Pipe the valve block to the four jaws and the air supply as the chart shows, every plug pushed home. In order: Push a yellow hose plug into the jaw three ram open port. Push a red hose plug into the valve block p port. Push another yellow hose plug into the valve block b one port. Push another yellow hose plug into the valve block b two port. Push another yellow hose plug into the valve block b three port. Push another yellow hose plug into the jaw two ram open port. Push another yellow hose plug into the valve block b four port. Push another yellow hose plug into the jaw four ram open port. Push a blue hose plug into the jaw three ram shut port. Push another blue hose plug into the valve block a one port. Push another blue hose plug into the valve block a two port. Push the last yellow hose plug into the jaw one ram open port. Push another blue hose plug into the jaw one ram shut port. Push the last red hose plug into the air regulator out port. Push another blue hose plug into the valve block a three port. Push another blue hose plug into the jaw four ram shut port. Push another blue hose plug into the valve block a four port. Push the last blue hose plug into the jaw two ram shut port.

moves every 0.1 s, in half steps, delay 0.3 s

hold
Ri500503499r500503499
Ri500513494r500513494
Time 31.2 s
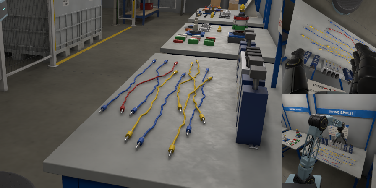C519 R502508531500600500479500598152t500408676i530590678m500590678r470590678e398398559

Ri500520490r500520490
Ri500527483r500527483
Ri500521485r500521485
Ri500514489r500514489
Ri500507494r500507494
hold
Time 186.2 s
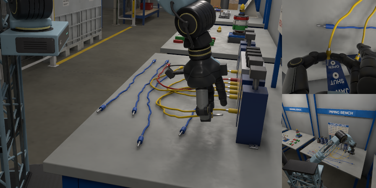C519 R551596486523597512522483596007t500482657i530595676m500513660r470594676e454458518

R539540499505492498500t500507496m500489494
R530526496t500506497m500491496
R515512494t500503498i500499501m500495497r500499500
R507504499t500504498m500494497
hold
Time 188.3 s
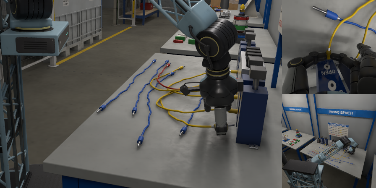C519 R562605487518595526508473596007t500482657i530595676m500513660r470595676e462476510

R510488506
R511484504
R512488502t500505497m500493496
R511496501t500507496m500492495
R506498501t500508496m500490495
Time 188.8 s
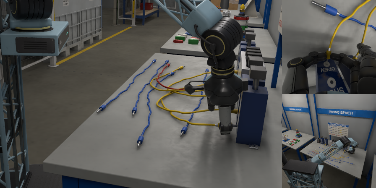C519 R565603487518595525508473596008t500481658i530595676m500513660r470595676e463476511

R504496500t500509495m500489494
R504498500t500510494m500487493
hold
hold
R501502503500500500500
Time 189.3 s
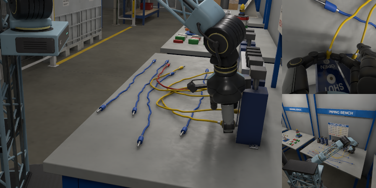C519 R566603487518595525508473596008t500481658i530595676m500513660r470595676e464477511

hold
R501502503
hold
R503500502
R506500501
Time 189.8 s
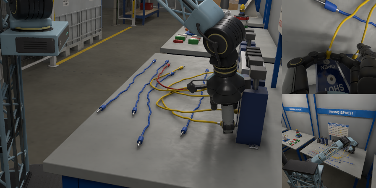C519 R566603487518595525509473596008t500481658i530595676m500512660r470595676e464477511

hold
hold
hold
R502496501t500514491i500501500m500481488r500501499
R500492500t500516490m500478486
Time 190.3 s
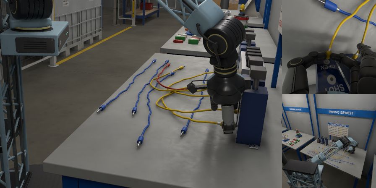C519 R566604487519595525509473596008t500481658i530595676m500512660r470595676e464477511

R502492501t500518489m500476485
R504494500i500499500
R506496501t500519488r500499501
R507498499
hold
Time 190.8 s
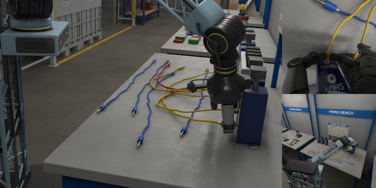C519 R566603487518595525509473596007t500481658i530596676m500511660r470595676e464477511

R506498501
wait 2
Rt500509495m500487493
R503500502501498498500t500500499m500499500
R495502504499496493500t500499500m500501500
R487508506498494487500
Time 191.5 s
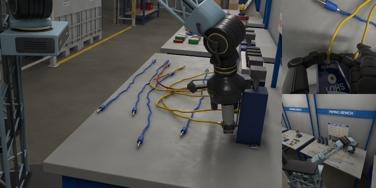C519 R566603487518595525509473596006t500482658i530595676m500512661r470594677e464477511

R480510507498492483500t500499500m500501500
R479512504500494484500t500499500m500501500
R487506502501496489500t500495499i500502499m500505499r500502499
R495502502500498496500i500514493m500508499r500516491
Rt500497500i500520489m500507499r500523487
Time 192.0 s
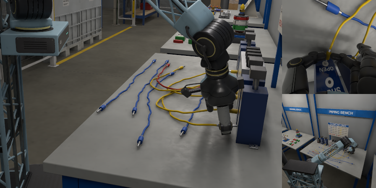C519 R563605488528593525501474596011t500480659i530595676m500514661r470594677e456475507

Rt500501500i500517490m500503500r500522486
R500500500i500515489m500499500r500514490
Ri500511491
R499502502t500504500i500509493m500498500r500506494
R494504503t500505500m500495500
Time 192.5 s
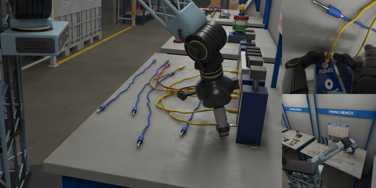C519 R563605488529592525500473596020t500477658i530616664m500521660r470618663e455475506

R491508504m500495500
R494504503t500504500m500495500
Rt500503500m500495500
Rt500502498i500499501m500495497r500505496
R500498500t500506495i500496504m500488492r500501499
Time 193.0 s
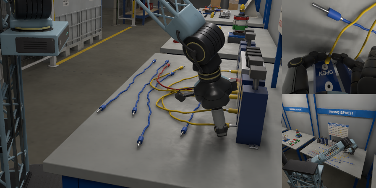C519 R561607489529592525500473596010t500482658i530625657m500516660r470619662e454475506

R501494498t500512493i500492507m500480488r500497502
R502488497t500513493i500491507m500479488r500493506
R504490498i500492507m500480488r500494505
R507496499t500514492i500492506m500478486r500496503
R512498500t500516491i500492505m500475484r500496503
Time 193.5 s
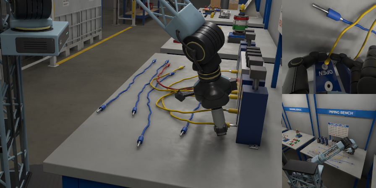C519 R561605488529592525500473596005t500484657i530618663m500512659r470614666e454474506

R514498496i500492505
R515498497t500516490i500494504r500498501
R513500501t500517490i500493504m500474483
R514498499
R519498499i500497501r500497502
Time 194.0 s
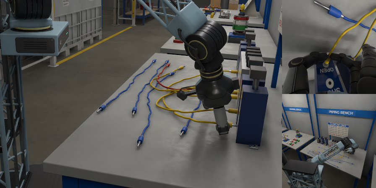C519 R563605488529592525500473596004t500484657i530606671m500512659r470608670e455475506

R522498498i500497501r500495503
R525498496i500497501r500496502
R525500496500498500500i500495502
R523500497i500496502r500498501
R523500497r500496502
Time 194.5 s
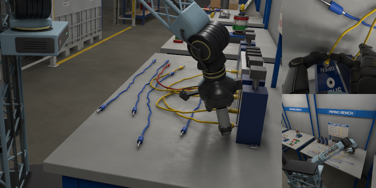C519 R565605487529592525500473596004t500485657i530599674m500512659r470603673e457477506

R524498498
hold
Ri500499500r500498501
R520498497
R517498498
hold
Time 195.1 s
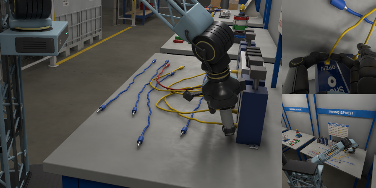C519 R566605487529592526500473596004t500485657i530594676m500513659r470599675e458478506

hold
R507500499500500500500i500502499m500474483
R501500498t500509494i500511495m500483490r500508495
R498500499t500499499i500517491m500498498r500516490
R498498499t500493501i500522486m500507501r500522485
R488486498t500493501i500519487m500508501r500516489e494486506
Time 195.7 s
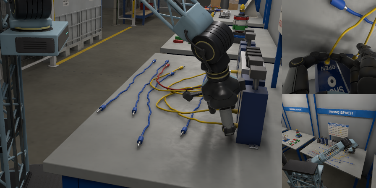C519 R566605487529592526501473596004t500485657i530595676m500512659r470598675e457477506

R472472496500502500500t500493501i500514489m500508501r500512491
R457464499499518502500t500497500m500504500
R453470506496536502500m500501500
R456478512495550504500m500499500
R460484514494558506500t500501500i500503497
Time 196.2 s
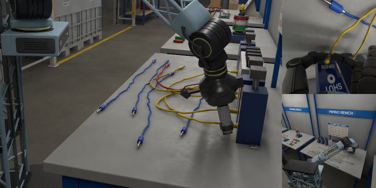C519 R562601486530592525503473596019t500478658i530623659m500521660r470623658e453470508

R461488512493562508500i500503497
R463490513495564509500i500503497
R465490513495560509500i500503497
R469492510495556509500i500506495r500502498
R471492511497554510500
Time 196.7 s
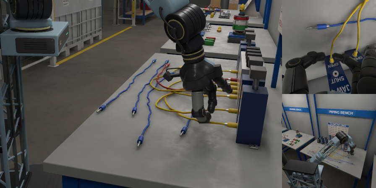C519 R551597488533594504550479584019t500478657i530619662m500520660r470623658e454451526

R470492513499554511500i500505496e541474581
R469494510500554509500i500503497e535482568
R470496508500554509500e538488567
R469496510500556512500e544494573
R472496509500558512500
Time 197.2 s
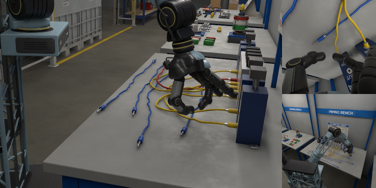C519 R542594491524596487587485547019t500478658i530623658m500520660r470623659e463442546

R475502504501560510500
R490524497502552508500
R507546495502540508500
R515554494502522505500
R513544498
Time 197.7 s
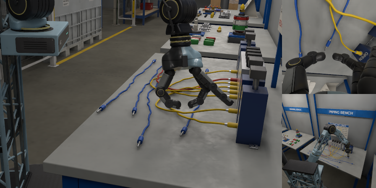C519 R534594492508598480599491495019t500478658i530625657m500520660r470623659e474443561

R505524498
hold
hold
hold
R501512510499498502500
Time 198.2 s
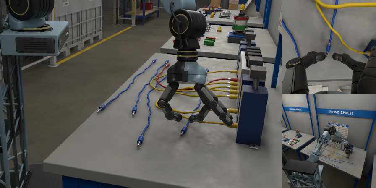C519 R536604491502598481598494481019t500478658i530625657m500520660r470623659e482451561

R504526518499496502500
R503530515
R500524504
R500520500
R500516500
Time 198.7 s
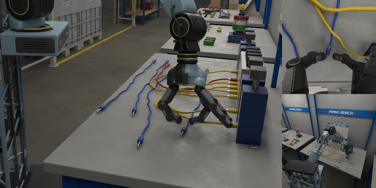C519 R537608493502598480598495483019t500478658i530625657m500520660r470623659e484453562

R500512500
hold
R500502500
R500502500
hold
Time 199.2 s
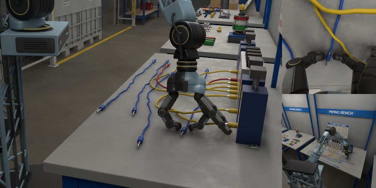C519 R537612493502598480598494483018t500478657i530625657m500520660r470623659e486455561

hold
R499502497t500503501m500496500r500502498
R498500495t500504501m500495500
R498500495t500504501m500495500
Rt500504501m500495500
Rt500500499m500497498
R500502500t500504497i500495505m500491495r500499500
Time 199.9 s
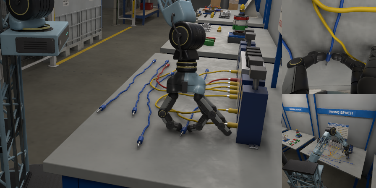C519 R536612492502598480598495483011t500481658i530625657m500516660r470622659e485455560

Rt500508495i500493506m500485492r500496503
R500500500t500509495i500493506m500484491r500493506
R500490500i500492506m500485492r500494504
R500478500i500492506r500495503
R500464500i500492506r500496503
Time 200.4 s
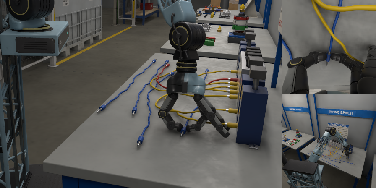C519 R536613492502598480598495483007t500482657i530619662m500513659r470615666e486456560

R500458500i500492505r500492505
R500462500i500492505r500493504
R500470500i500493504r500497502
R500484500i500493504r500497501
hold
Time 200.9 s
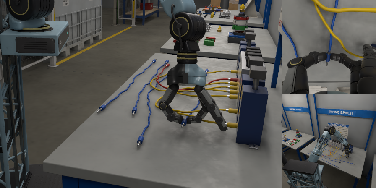C519 R536604492502598480598494483007t500482657i530607671m500513659r470604672e482450562

hold
Ri500497501r500496502
Rr500494503
R500496500t500511495i500498501m500484491r500495502
R499478502498496499500t500513493i500497501m500480488
R501458503499488497500r500498501
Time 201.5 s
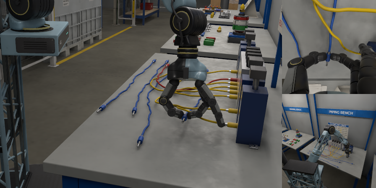C519 R536602492502598480598494483007t500482657i530598675m500513659r470600674e481449563

R503452506500472496500t500514492m500479487
R502458508500458496500
R507466516501448494500
R512468523502442492500
R516474528504440493500
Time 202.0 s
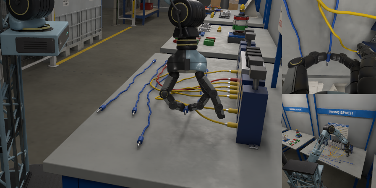C519 R537594493507598480600492497006t500483657i530595676m500513659r470595676e473442561

R521482532504440493500
R522490533507442492500
R521496535507442492500
R522500533508440493500
R525502537510440494500
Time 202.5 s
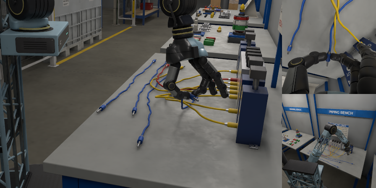C519 R541588501521597489586486549006t500483657i530595676m500513659r470595677e458437549

R527502534510440494500
R525502533509440496500
R530504533509442496500
R536506530509446496500e508548449
R550510526508460498500e529550466
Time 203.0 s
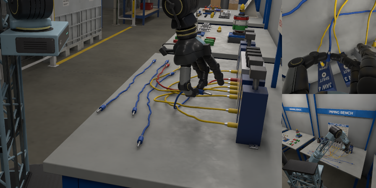C519 R548587510526596509547479586006t500483657i530595676m500513659r470594677e450443532

R562512521504476500500e541548480
R558514512e540538490
R543512501e531528494
R522504498501500498500e515514497
R507500499
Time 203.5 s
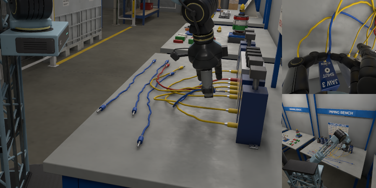C519 R560589517521595523513474596006t500483657i530595676m500513659r470594677e457455524

hold
hold
R500500500
hold
R503500499
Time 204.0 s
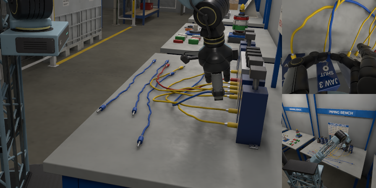C519 R564591517522595524512473595006t500483657i530595676m500513659r470594677e459457523

R509500496501500503500
R516502493501498503500
R516502493
R512500495
R510500499
R512500500
R512498500
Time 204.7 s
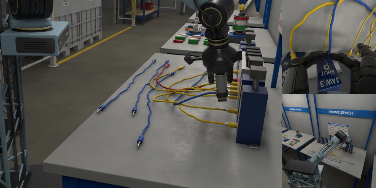C519 R567591516520595525512473595006t500483657i530595676m500513659r470594677e462459523

R511496501
R511496501
R512498500
R512498500
R514498499
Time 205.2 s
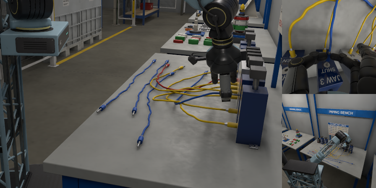C519 R570591516520595524512473595006t500483657i530595676m500513659r470594677e463461523

R514498499
R512500500
hold
hold
hold
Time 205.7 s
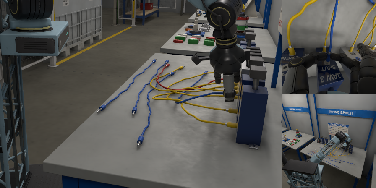C519 R572591515520595525512473595006t500483658i530595676m500513659r470594677e465462523

Rt500507496m500489494
R502500501t500499500m500499500
R499502502498494495500m500500501
R495504502498490487500m500500499
R492506502497488485500t500500499m500501500
R491508504499488486500t500499500
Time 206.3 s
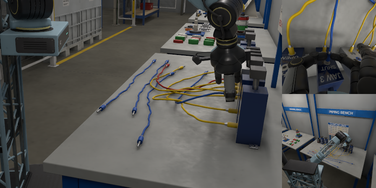C519 R573591515521595524512473596008t500482658i530595676m500514660r470594677e464462523

R494506503500492491500t500496500m500504500
R497504501500496496500t500496500m500504499
R499502502t500496500
Rt500499500i500511494m500502500r500511494
Rt500501500i500517491m500501501r500517491
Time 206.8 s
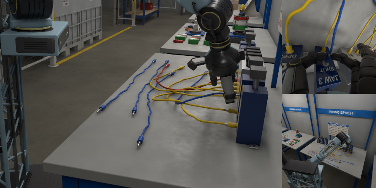C519 R571592516529592525500473596015t500479658i530595676m500517660r470594677e459462519

Ri500517490r500517490
Rt500505501i500521485m500498501r500521485
R496498500t500505500m500495500
R495498502t500505500m500495500
Rt500499500m500495500
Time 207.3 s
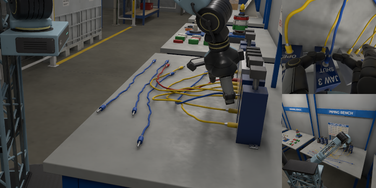C519 R571592516529592526500473596018t500478658i530612667m500520660r470611667e459462518

Rm500495500
Rt500503498i500499501m500495497
R503498499t500511494i500494505m500487491r500497503
R506498497t500517490i500493506m500479485r500493506
R511498497t500518490i500492506m500475483r500491507
